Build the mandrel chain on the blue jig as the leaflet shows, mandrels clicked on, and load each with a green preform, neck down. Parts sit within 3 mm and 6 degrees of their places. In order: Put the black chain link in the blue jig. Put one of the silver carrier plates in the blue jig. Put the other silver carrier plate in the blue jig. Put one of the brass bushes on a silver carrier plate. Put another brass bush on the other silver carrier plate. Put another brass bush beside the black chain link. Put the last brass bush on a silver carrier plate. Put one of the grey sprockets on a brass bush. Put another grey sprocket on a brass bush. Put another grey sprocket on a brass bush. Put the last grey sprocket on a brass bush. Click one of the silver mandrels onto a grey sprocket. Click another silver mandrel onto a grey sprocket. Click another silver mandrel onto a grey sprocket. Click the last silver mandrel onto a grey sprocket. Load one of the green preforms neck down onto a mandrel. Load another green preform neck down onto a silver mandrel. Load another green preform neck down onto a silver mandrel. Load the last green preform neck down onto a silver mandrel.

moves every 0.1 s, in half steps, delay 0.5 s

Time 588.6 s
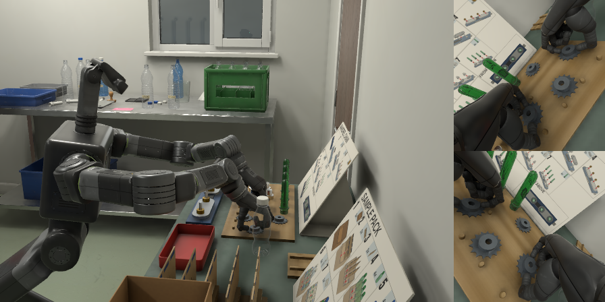C516 R524652573500600500597500522020t516522607i517569608m506544574r490540566l478539559e461592499 L525652618500600500411500546019t516478607i517431608m506456574r490460566l478461560e458626691

Rt500507497i502490495 Lt500492498i501509497
Ri501491496m500500497r500500497 Lt500496499i501506498m500500497r500500497l501500497
R497486501t500508497i501490496m500500497r500500497l501501498 L497486501t500499499i501504499m500500497r500500497
R497468501m500500497r500500497l501501498e497482501 L497468501m500500497r500500497l500500498
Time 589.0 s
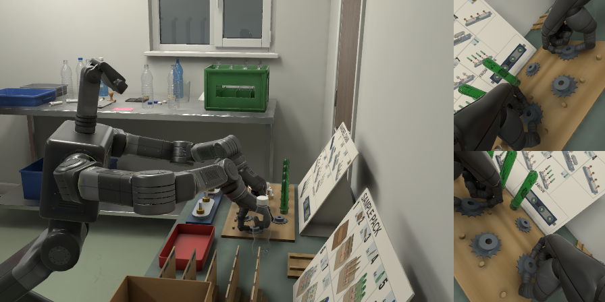C516 R524652573500600501597499522016t517525607i517567608m506544574r490540566l478539559e461592499 L524652618500600500411500546016t517476606i517434608m506456574r490460566l478461560e458626691

R480454511500502500500i502490496m500500497r500500497l500500498 L484456512500502500500m500500497r500500497l500500498
R448454526500508500500m500500497r500500497l500500498 L456458533500508500500t500497499i500504499m500500497l500499498
R422456541500512500500 L435460555500514500500t500496499i500504499m500500497r500499498l500499498
R412458548498514499500m500500497r500501498l500501498 L425460561500516500500t500499501i500500501m500500508r500500507l500500506
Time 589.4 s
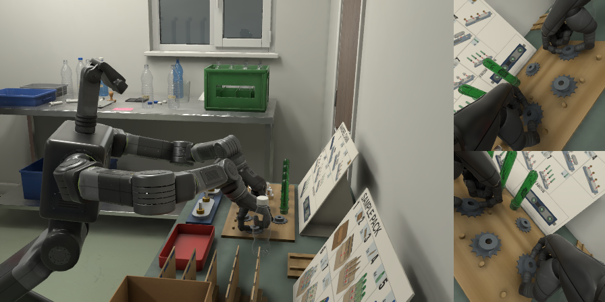C516 R524652573500600500597500522014t517525607i517565608m506544571r490540563l479539556e461592499 L525652618500600500411500546014t517475607i518435608m506456570r490460563l479461556e459625691

R440472532 L447472542t500496501i500503501r500500507
R475488513 L478488516499504502500i500503501
Rm500501498r499501499l500501499 Lt500495500i500504500
R501500498 Lt501495500i501505500
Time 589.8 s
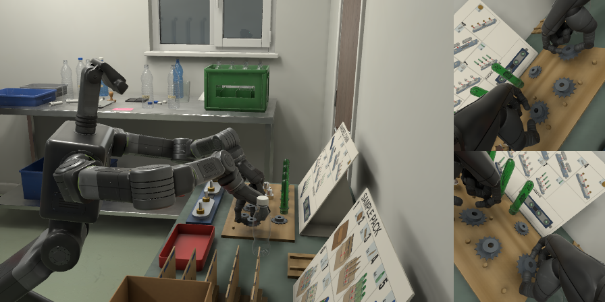C516 R518644576500600501598499519014t517526607i518566608m506544567r490540559l479540554e461587499 L519644622500600500413500549009t517472605i518441606m506456566r490460559l479460554e456623698

hold
Rr500501499 Lt500496500i500504500
Lt500499500i499497500
R502484494 L501500484500498500500t500506500i499488500
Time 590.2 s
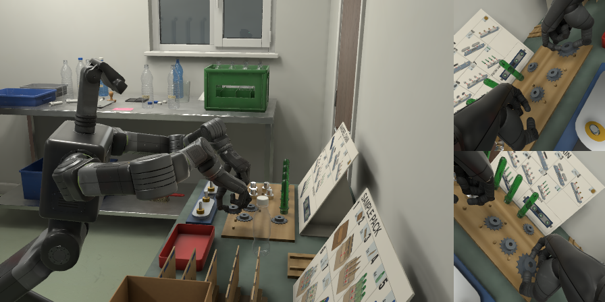C516 R508639582501600500599499514014t517526607i518566608m506544564r490541558l479541552e462584502 L511640629500600500416500554003t517468606i519444608m507456574r490460566l479461560e453623703

R505464483500496500500 L506502460500496500500t499512500i498483500
R511442470500494500500 L510504432500494500500t499516501i498482500
R514428460500494500500 L514506414501494498500t498515501i498484500
R515420459500494500500 L514506406501492498500t498510501
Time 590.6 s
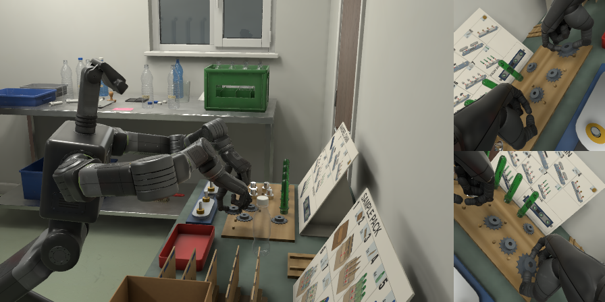C516 R508640581500600500599500514014t517526607i518566608m506545563r490542557l478542551e462584501 L511640628500600500416500554000t518464606i519448608m507456574r490460566l479461560e453623703

R515418459500492500500 L516508407500492500500t499505500
R513426464 L513512418500492500500t500502500
R511436470500494500500 L510518432499494497500
R506458481 L506512460499496497500
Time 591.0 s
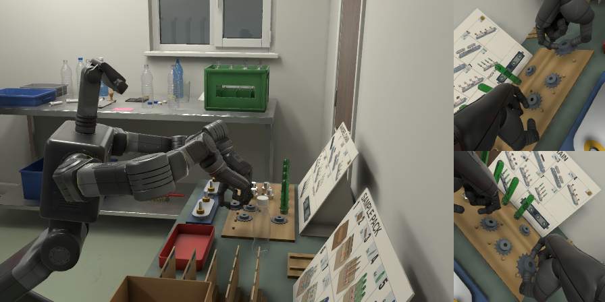C516 R510634578500600500599500516014t517526607i518566608m506545563r490542556l478542551e459583499 L513641621499600500415499552016t517475607i517431608m507456575r490460566l479461560e457622697

L502504486
L498498499
hold
hold
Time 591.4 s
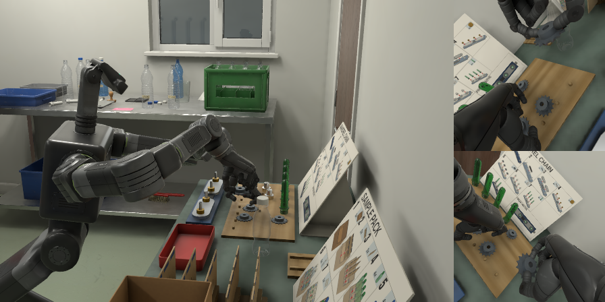C516 R514617569500600500598500521014t517526607i518566608m506545563r490542556l478542551e453580494 L516643600499600501412499547031t516485607i516421608m506456575r490460566l479461560e463622678

hold
hold
hold
hold
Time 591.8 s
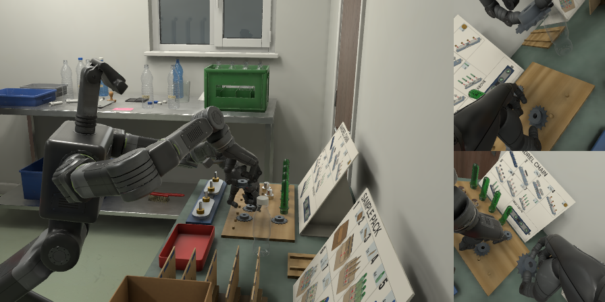C516 R514613567500600500597500522014t517526607i518566608m506545563r490542556l478542551e452580493 L517645596500600500411500546031t516485607i516421608m506456575r490460566l479461560e464622676

L499514502t500497499i500504500
L499528502t501495499i501505500
R500498500 L499534502i501505500
L499526502t501495500i501505500e497510503
R497496501 L497514501i500505500
Li500505500
Li500505500
